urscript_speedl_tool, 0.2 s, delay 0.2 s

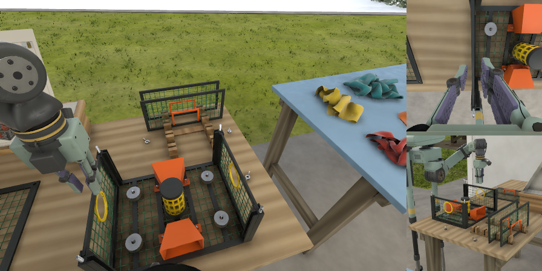R -243 349 222, 0 100 0, 97 0 25, 24. Base. Head -24 44. Camera 551, 0 69 72, 100 0 0

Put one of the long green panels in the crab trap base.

speedl(in_tool([0.000, 0.000, 0.000, 0.00, 0.00, 0.00]), a=5)
rq_move(204)
set_base([0.165, -0.008, -0.34])
set_head([0.00, 0.00])
